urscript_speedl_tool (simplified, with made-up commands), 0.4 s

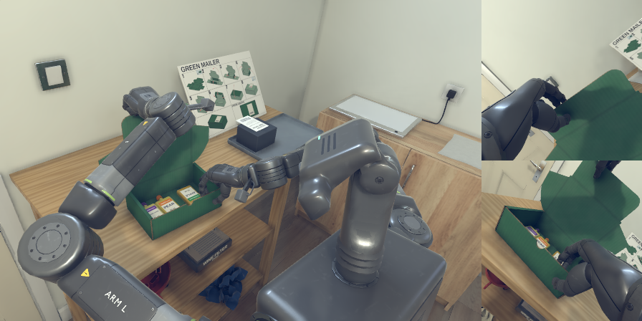R -32 608 698, -30 94 17, -82 -34 45, 23, tips 15 26 124, 24 64 125, 6 63 126, -10 40 66, -21 39 60. L -214 394 742, -34 82 46, 49 58 -66, 14, tips 15 -32 125, 23 -64 126, 6 -58 126, -10 -40 66, -22 -39 60. Base. Camera 1531, 5 56 82, 100 -9 0

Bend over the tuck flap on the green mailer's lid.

right: speedl(in_tool([0.000, 0.000, 0.000, 0.00, 0.00, 0.00]), a=5)
right: rq_move(232)
right: set_thumb([0.000, 0.011, 0.000])
right: set_index([0.000, -0.016, 0.000])
right: set_middle([0.000, -0.018, 0.000])
right: set_ring([0.000, 0.000, 0.000])
right: set_little([0.000, 0.000, 0.000])
left: speedl(in_tool([0.000, 0.004, -0.002, 0.00, 0.00, 0.00]), a=5)
left: rq_move(255)
left: set_thumb([0.000, -0.003, -0.002])
left: set_index([0.000, 0.023, -0.001])
left: set_middle([0.000, 0.014, 0.000])
left: set_ring([0.000, 0.000, 0.000])
left: set_little([0.000, 0.000, 0.000])
set_base([0.000, 0.000, 0.000])
